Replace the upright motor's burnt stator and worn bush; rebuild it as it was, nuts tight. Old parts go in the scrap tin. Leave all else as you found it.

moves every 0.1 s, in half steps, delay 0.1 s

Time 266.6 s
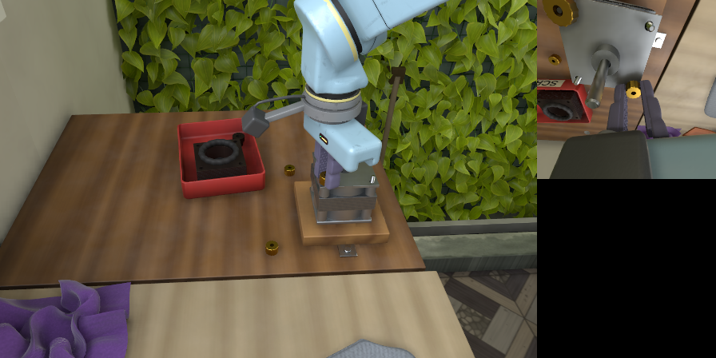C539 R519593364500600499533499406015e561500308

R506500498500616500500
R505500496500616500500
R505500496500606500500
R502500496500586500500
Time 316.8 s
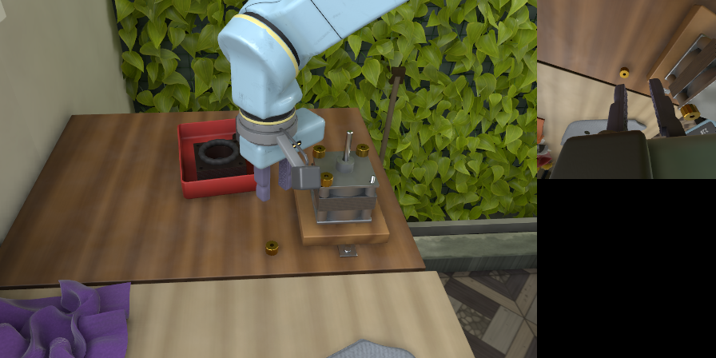C539 R500598357500600500570501571025e562501328

R506538465500418500500
R506540475500440500500
R503536488500470500500
R502532496500490500500
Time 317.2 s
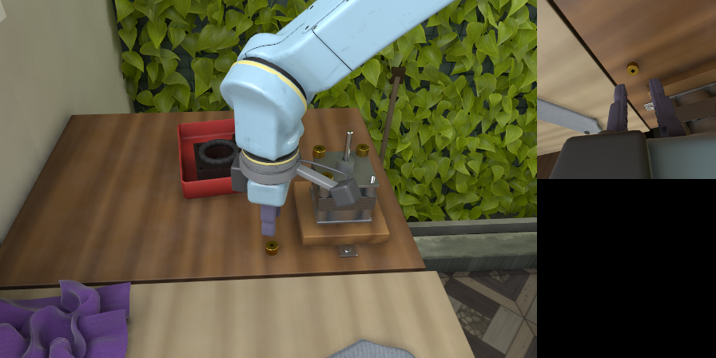C539 R501606350500600499515501599025e562503331

R500518500
hold
hold
R500500500
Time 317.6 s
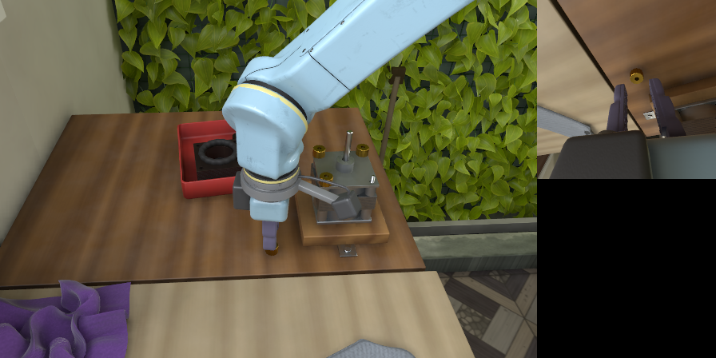C539 R502610349500600499511501599025e560504332

R500502500
R500516500
R501528502
R501530502
R501524502
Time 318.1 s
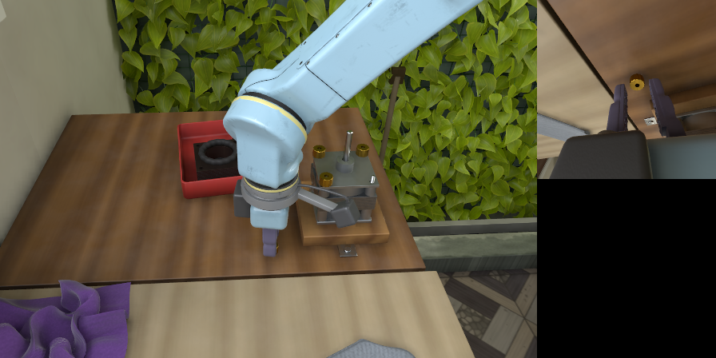C539 R502614349500600499511501599025e559506332

R501514504
R500506507
hold
R500500503
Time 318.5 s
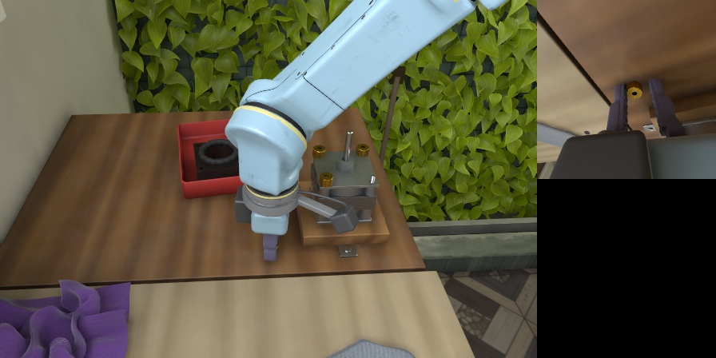C539 R502617350500600499511501599025e558508333

R500500500500500500474
hold
hold
R500498500
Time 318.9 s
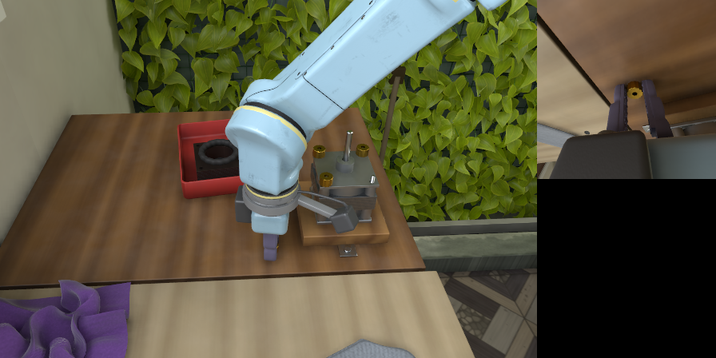C539 R502617350500600499511501599016e558508333

hold
hold
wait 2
R502480499500496500500
R508460497500488500500
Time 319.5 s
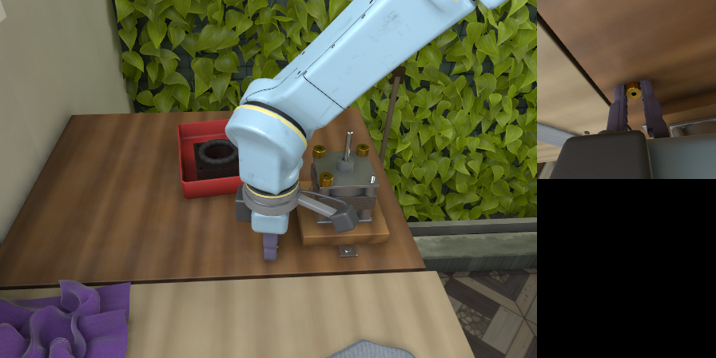C539 R502616350500600499511501599016e558508333

R524446492500464500500
R542442486500436500500
R556440485500410500500
R564444489500394500500
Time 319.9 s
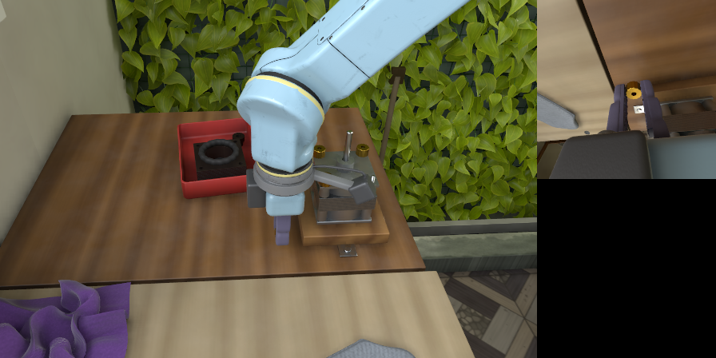C539 R507606349500600500484500599016e565499334

R563450498500388500500
R558456504500392500500
R551460512499396498500
R548460521499398498500
